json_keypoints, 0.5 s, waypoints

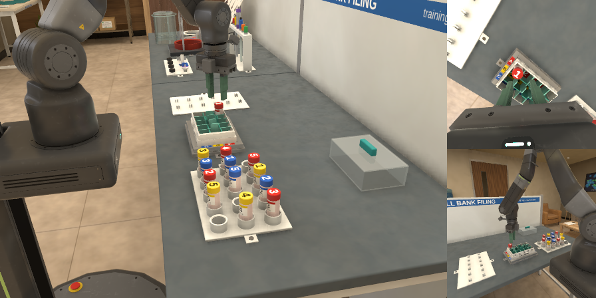R 453 201 121, 1 0 -100, 71 -70 0, 35. Base. Camera 288 -889 502, 14 88 -46, 98 -18 -3
{"arm": {"points": [451.9, 200.5, 240.7, 433.0, 220.1, 120.6, 472.4, 181.2, 120.8]}, "base": [0.0, 0.0, 0.000]}

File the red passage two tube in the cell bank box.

{"arm": {"points": [411.2, 12.3, 245.2, 392.0, 31.8, 125.1, 431.4, -7.1, 125.3]}, "base": [0.1, -0.1, 0.000]}
